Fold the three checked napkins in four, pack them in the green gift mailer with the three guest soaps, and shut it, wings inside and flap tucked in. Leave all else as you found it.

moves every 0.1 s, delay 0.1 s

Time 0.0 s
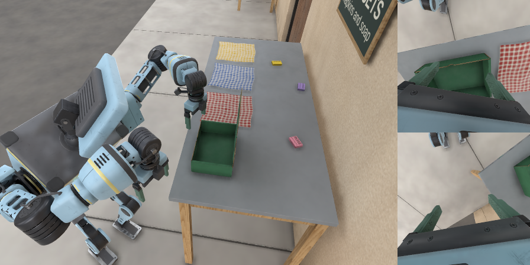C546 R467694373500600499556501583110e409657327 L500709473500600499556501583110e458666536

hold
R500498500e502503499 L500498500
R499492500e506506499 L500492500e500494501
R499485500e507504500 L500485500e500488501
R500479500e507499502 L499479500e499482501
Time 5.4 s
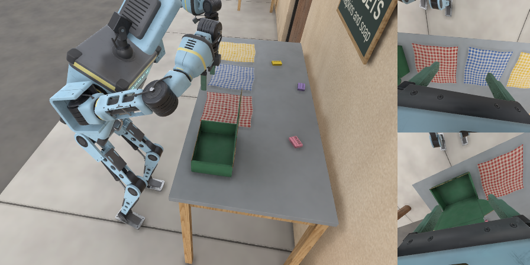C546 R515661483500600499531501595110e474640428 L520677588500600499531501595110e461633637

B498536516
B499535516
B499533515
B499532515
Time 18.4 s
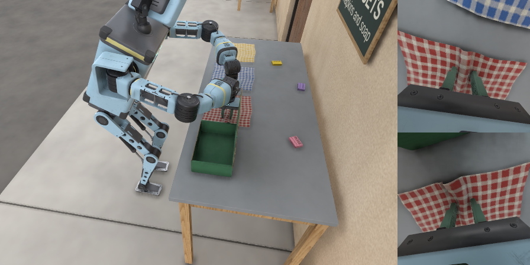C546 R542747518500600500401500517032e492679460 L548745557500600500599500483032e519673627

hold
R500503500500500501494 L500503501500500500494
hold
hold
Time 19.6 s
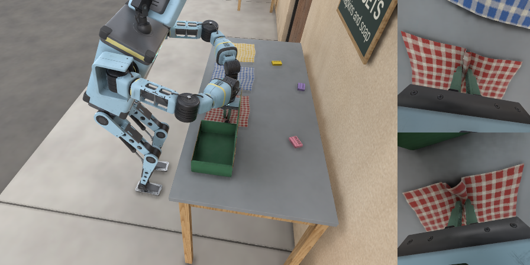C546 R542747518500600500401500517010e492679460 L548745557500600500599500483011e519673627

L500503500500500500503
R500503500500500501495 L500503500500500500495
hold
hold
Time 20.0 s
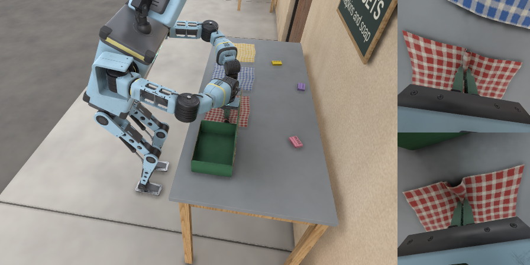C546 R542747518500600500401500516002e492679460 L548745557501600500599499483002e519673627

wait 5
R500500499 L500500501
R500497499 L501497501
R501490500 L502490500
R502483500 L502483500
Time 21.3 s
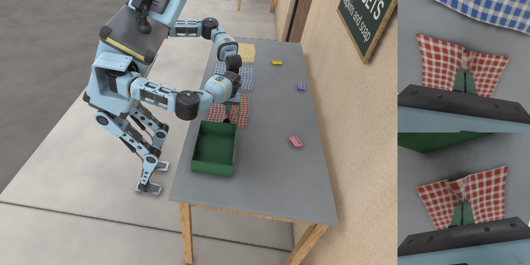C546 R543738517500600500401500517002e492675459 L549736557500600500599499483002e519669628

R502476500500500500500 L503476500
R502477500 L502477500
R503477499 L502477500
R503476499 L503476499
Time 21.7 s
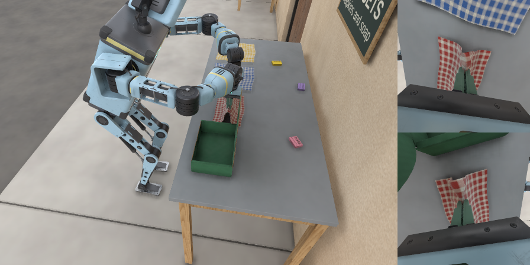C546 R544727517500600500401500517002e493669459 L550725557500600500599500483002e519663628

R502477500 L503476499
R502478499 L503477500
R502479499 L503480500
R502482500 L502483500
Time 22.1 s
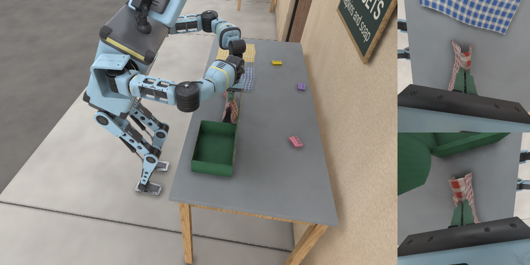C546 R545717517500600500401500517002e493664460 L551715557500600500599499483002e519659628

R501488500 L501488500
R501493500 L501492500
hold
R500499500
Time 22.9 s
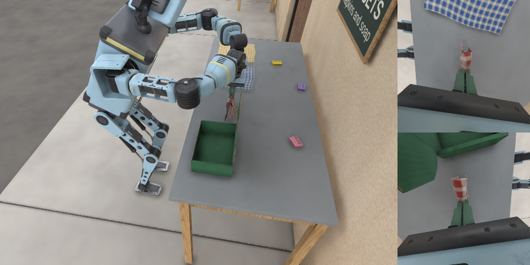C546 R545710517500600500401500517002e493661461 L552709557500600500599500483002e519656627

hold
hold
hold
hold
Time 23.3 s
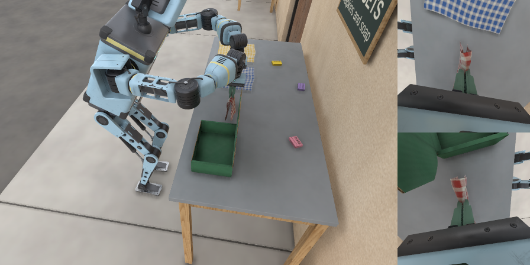C546 R545710517500600500401500517002e493661461 L552709557500600500599500483002e519656627

hold
hold
hold
R499501500500500499500 L499501500e500497499
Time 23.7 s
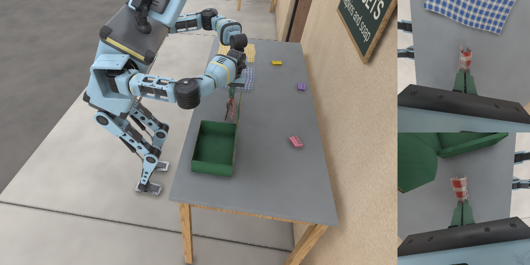C546 R545710517500600500401500517002e493661461 L552709557500600500599500483002e519656627

R498503500500500498500 L498503500500500499500e499497503
R497505500499500497500e496498493 L497505500500500497500
R495507500499500496500 L495507501499500495500
R493508501499500494500 L493508502498500494500
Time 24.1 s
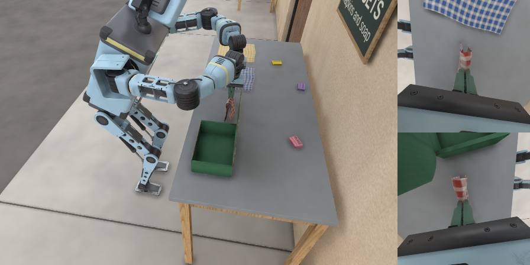C546 R545712517502600500401503517002e493661459 L551710557502600500599498483002e519656628

R490513502499500493500 L491512502499500494500
R490513502499500493500 L490513501499500493500
R489513502499500493500 L490513501499500492500
R488514502499500492500 L488514502499500492500
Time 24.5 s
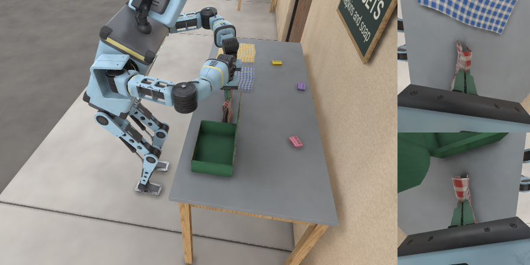C546 R541717518513599498402513516002e491663455 L547715557512599498598487483002e518657633

R487515502498500492500 L486515503498500492500
R485516502498500492500 L486515503498500492500
R484517502498500492500 L485516503499500492500
R484517502498500491500 L484517502499500491500e499502505
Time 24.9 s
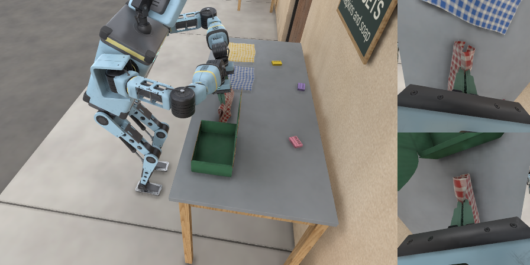C546 R535723519525597496405525516002e489665451 L542721558525597495595475484002e518659637

R484517502498500491500 L483517502499500491500
R484516503499500492500 L483516503499500492500
R484516503499500492500 L484515503499500492500
R486513503499500492500 L485512502498500492500
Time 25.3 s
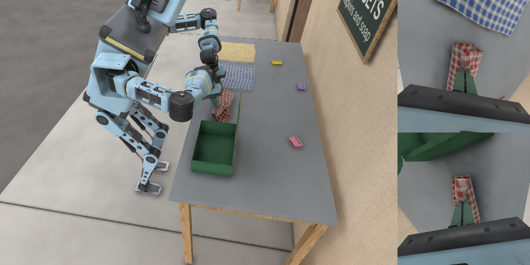C546 R528731520537593494409538515002e487669449 L534729559537593494591462484002e517661638

R487511502498500493500 L486512502498500492500
R487511502498500494500 L487511503499500494500
R487511503499500495500 L487510502499500495500
R487510502499501496500e503506504 L487510502500500496500
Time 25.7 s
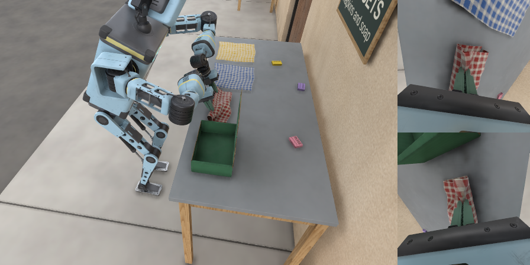C546 R521736521548588492414548514002e487673450 L528734561548587492586452486002e518665638

R488509502499501496500 L488509502500500496500e502506494
R489508502499500495500 L488509502500500496500
R489508502499500495500 L489508502499500495500
R489508501499500496500 L489508502499500496500
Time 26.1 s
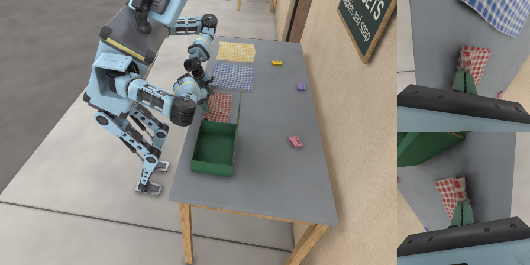C546 R516740522554584491417554514002e488677452 L523738561553584491583446486002e518669636

R490508502499500496500 L489507502499500496500
R491506502500500496500 L491506501500500496500
R492504501500500497500 L493504501500500496500
R495503500499500498500 L495502501
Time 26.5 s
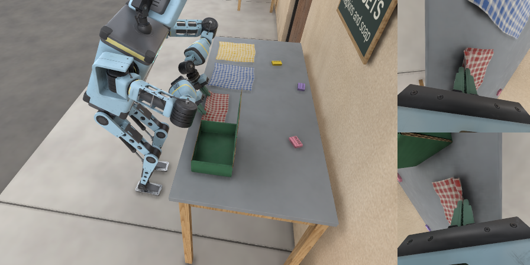C546 R511743523559580490421560514002e489681454 L518742562559580490579441487002e519673633

R497502501 L496502501500500499500
R499501501500500499500
R500500500
hold
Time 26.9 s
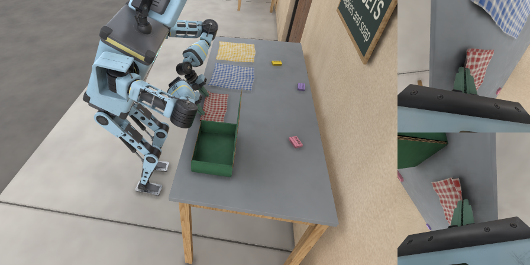C546 R510744523561579490422561513002e489682455 L516742562561579490578439487002e519674632

hold
R500500500500500500510 L501500500499500500510
R500500500500500500507 L501500500500500500507
L500500500500500500500
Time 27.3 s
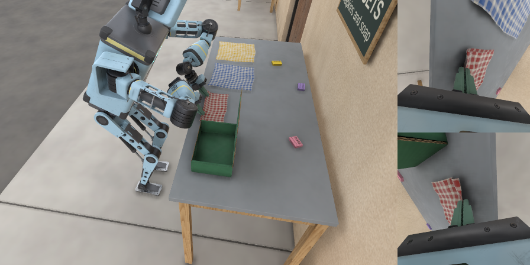C546 R510744523561579490422561513002e489682454 L517742562561579490578439487003e519674632

hold
hold
hold
R500500500500500500508 L500500500500500500508
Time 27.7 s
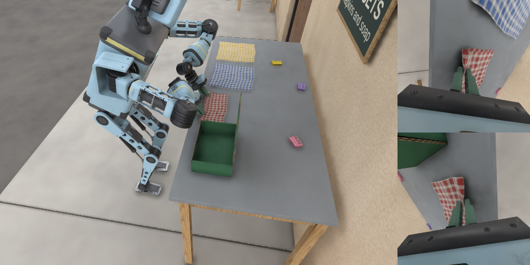C546 R510744523561579490422561513008e489682454 L517742562561579490578439487008e519674632

R500499500
L500499500
hold
hold
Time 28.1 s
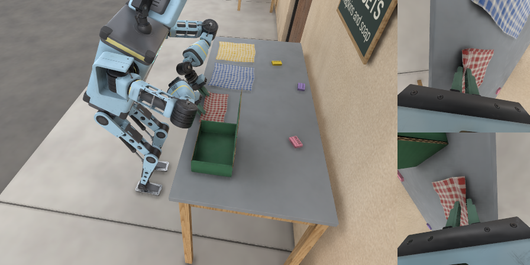C546 R510744523561579490422561513016e489682454 L517742562561579490578439487008e519674632

hold
R500499500 L499499500
R496495500 L496495501
R492491501500500500503 L492490501
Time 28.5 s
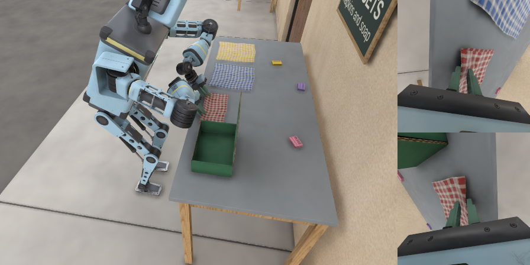C546 R510744523561579490422561513016e489682454 L517742562561579490578439487016e519674632

R490487502 L490487502
R491484502500500501506 L491485501500499501506e501490497
R495484500500500504500 L496486500498494504500
R498485499501500506503 L500488499495488508505
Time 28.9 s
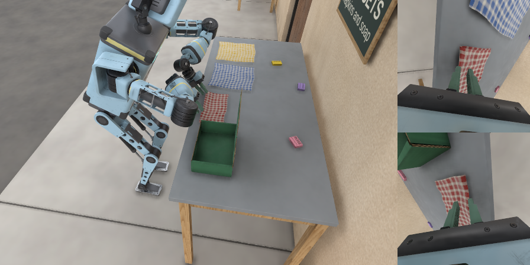C546 R506738524560579490422561513022e489680455 L513736563560579490578439487020e519672632

R501485498502500508500 L503490497494486510500
R502484497502500508504e496483490 L505490495494486510504
R503484495501500508500 L506490493494486510500
R503485494501500508503 L507491492494486510503
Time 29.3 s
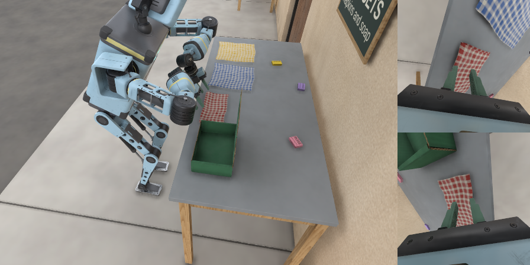C546 R506731523551586492416552515029e488674451 L514731562551586494586450508029e518671634

R504486494502500508500 L508493492494486510500
R504487493502500508503 L508494491495486509503
R504488493501500508500 L508496491494486509500
R504490493501500508500 L507497491494486510503
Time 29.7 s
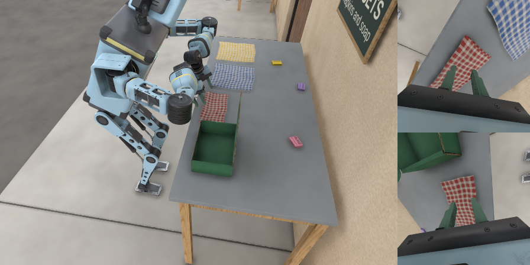C546 R508725520540591494410541516035e485669446 L517728558538592496588465531035e518671634

R504492493501500507500 L506499492496486508500e501501496
R504492492501500506503 L506500492498485505503
R503493491501500505500 L506500493498485505500
R503493491501500505500 L506501493498485505500
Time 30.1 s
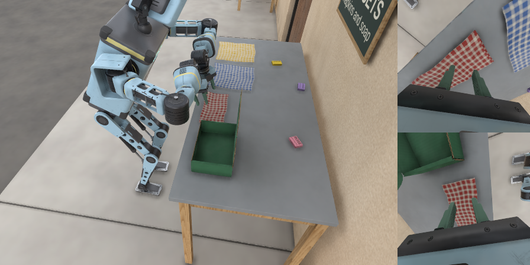C546 R509721516530595495406530516038e483666443 L520727554528596497582478553041e519673632

R504494491501500505500 L506501493499485505500
R504494490501500506500 L506501492499485505505
R503494489501500506500 L505501491498485505500
R503494489501500505503 L506501492498484504500
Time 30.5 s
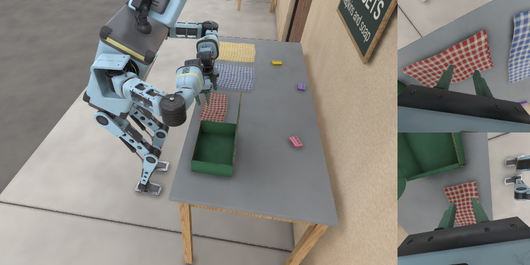C546 R511718512522598496404522516038e480665439 L522727551520598500569486571046e519675628

R503495488501500505500 L505501492499484505500
R504495487501500506500 L505501491499485505505
R504495487501500506500e493495494 L505501490498485505500e501499491
R504496486501500505500 L506501491498485505503e500500492
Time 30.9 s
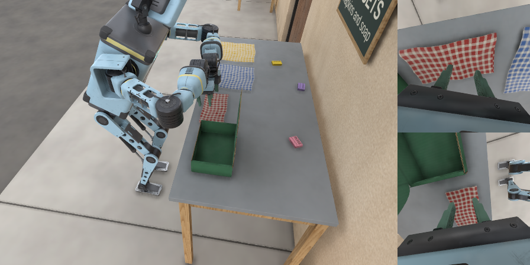C546 R512715507513599498402513517041e477664436 L525728547512599502551492586051e519677624

R504497486501500505500 L506501491498485504500
R504498486501500505503 L505502490498485504500
R503499485501500506500 L504502490499485505500
R503499485501500505500 L504502491499486505500
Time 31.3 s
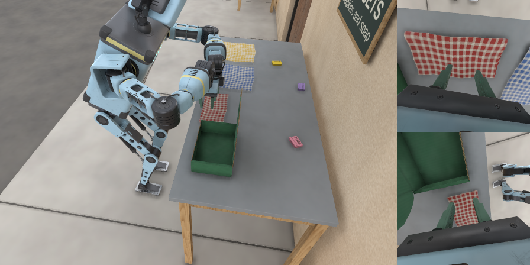C546 R514714501505600500402505517044e474663433 L527728543505600501530498595054e519678620

R502500491500500503500 L503501494499491503500
L501500498499497501503
R500500500
hold
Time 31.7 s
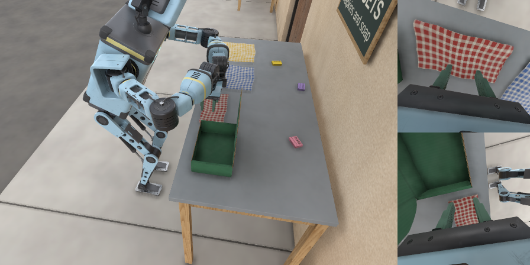C546 R515714497500600500401500517044e473663432 L528729540500600500516500599057e519679617

hold
hold
L500503500
L499507499500500500497
L497513498
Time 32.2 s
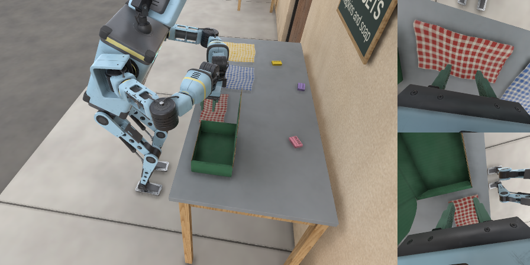C546 R515714497500600500401500517044e473663432 L528729540500600500517500599057e519679617

L496517498
L497519498
L497519498500500500496
L497518498
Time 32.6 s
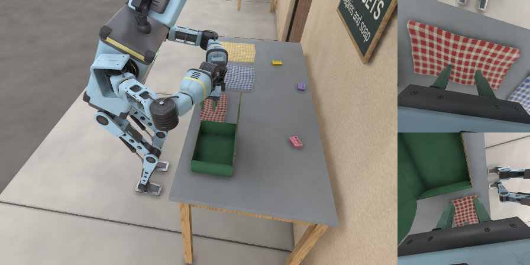C546 R515714497500600500401500517044e473663432 L527736539500600500516500599054e518683616

L498515499
L499512500
L500510500e500501500
L501507500
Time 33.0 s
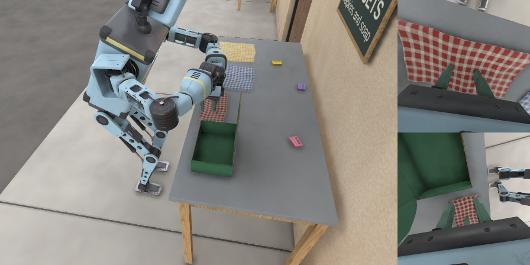C546 R515714497500600500401500517044e473663432 L526743539500600500516500599050e517687616

L501505501
L500503500
hold
hold
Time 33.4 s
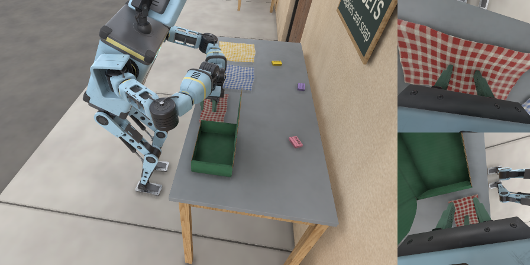C546 R515714497500600500401500517044e473663432 L526745539500600500516500599050e517687616

L500502500500500500493
hold
L500503500
hold
L500503501500500500494
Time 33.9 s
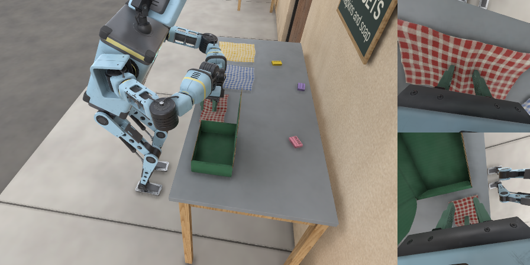C546 R515714497500600500401500517044e473663432 L526745539500600500516500599043e517687616

hold
hold
L500503500500500500493
hold
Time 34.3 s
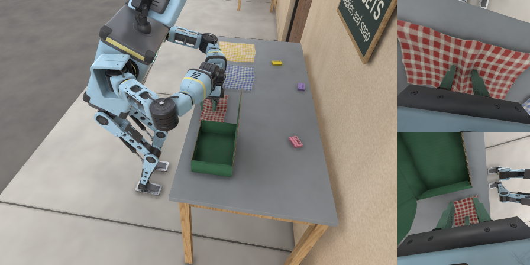C546 R515714497500600500401500517044e473663432 L526745539500600500516500599037e517687616

hold
hold
L500503501500500500494
hold
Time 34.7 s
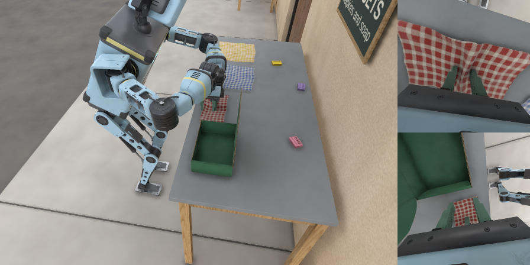C546 R515714497500600500401500517044e473663432 L526745539500600500517500599025e517687616

hold
L500503500501500501493
hold
L500503500500500500500
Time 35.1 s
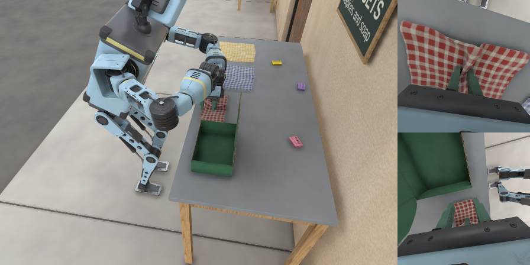C546 R515714497500600500401500517044e473663432 L526745539500600500517500599018e517687616

hold
hold
L499503501500500500494
hold
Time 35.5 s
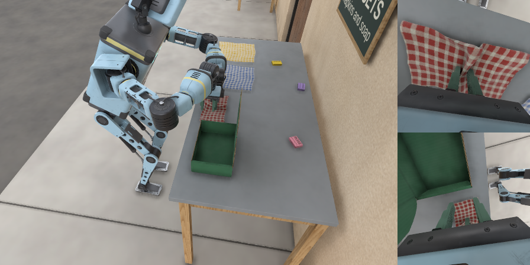C546 R515714497500600500401500517044e473663432 L526745539500600500517500599013e517687616

L500503500
L500503500500500501496
hold
hold
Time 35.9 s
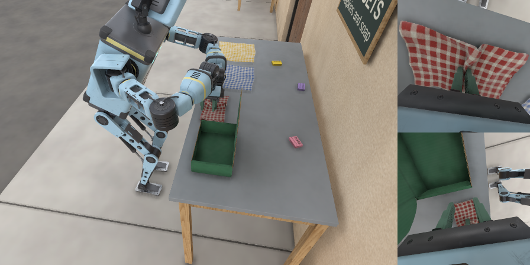C546 R515714497500600500401500517044e473663432 L526745539500600500517500599008e517687616

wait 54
L500500500
L500497500
L500490499500500500495
L499484498
